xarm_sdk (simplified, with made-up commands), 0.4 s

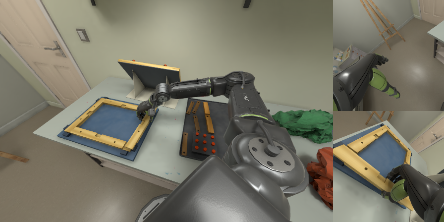R 483 -217 64, 1 -3 -100, 80 60 -1, 35, tips 16 20 124, 21 70 125, 4 69 125, -13 67 121, -27 66 109. L 298 449 421, 0 0 -100, -82 -57 0, 96, tips 15 12 123, 21 -106 124, 4 -106 125, -13 -107 122, -28 -104 102. Base. Head -38 45. Camera 85 -50 548, 55 -44 -71, -62 -78 0
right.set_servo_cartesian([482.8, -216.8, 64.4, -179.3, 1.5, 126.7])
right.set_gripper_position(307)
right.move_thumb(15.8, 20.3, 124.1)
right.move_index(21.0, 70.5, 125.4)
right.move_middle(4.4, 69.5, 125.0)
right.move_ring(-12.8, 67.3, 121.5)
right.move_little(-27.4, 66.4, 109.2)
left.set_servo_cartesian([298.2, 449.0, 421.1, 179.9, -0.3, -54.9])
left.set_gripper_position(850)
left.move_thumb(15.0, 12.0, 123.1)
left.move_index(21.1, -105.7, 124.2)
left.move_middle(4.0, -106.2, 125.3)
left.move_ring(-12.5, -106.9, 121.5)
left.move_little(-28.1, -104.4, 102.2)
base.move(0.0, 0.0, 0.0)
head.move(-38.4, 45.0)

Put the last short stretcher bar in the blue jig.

right.set_servo_cartesian([502.4, -201.2, 56.5, -179.6, 0.9, 130.4])
right.set_gripper_position(179)
right.move_thumb(15.2, 43.3, 118.1)
right.move_index(20.7, 57.8, 122.4)
right.move_middle(4.6, 63.9, 123.3)
right.move_ring(-12.4, 62.5, 120.1)
right.move_little(-27.5, 66.9, 109.2)
left.set_servo_cartesian([298.3, 449.1, 421.1, 179.9, -0.3, -54.9])
